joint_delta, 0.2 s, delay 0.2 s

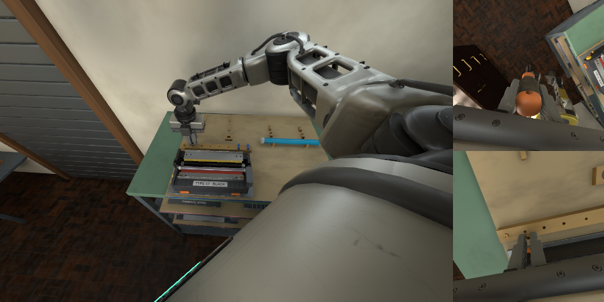R joints 87 34 -109 82 91 -69 88, 502 -187 56, 0 0 -100, -64 -76 0, 8. L joints 122 61 -88 116 -62 110 -120, 337 250 370, 0 0 -100, 0 -100 0, 33. Torso joints 474. Base. Head -38 51. Camera 101 -46 501, 50 -38 -78, -61 -79 0

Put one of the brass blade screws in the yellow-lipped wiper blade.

R576679486749474461565492 L497500503500499501501467 B500500500
